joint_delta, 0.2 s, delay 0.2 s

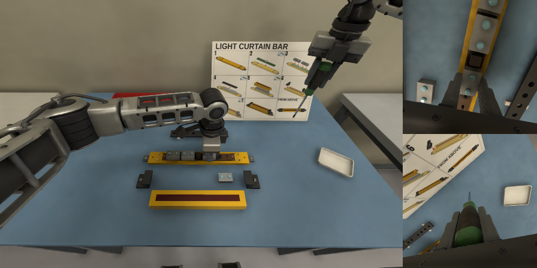R joints 104 50 -98 70 -82 96 -132, 526 -361 227, 0 0 -100, -48 -88 0, 29. L joints 72 6 -89 84 73 -87 -14, 411 -42 34, 0 0 -100, 100 -5 0, 27. Torso joints 460. Base. Head -2 49. Camera 118 -3 470, 66 -3 -75, -4 -100 0

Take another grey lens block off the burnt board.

R501501500501500500501490 L511511511552509475536473 B500500500
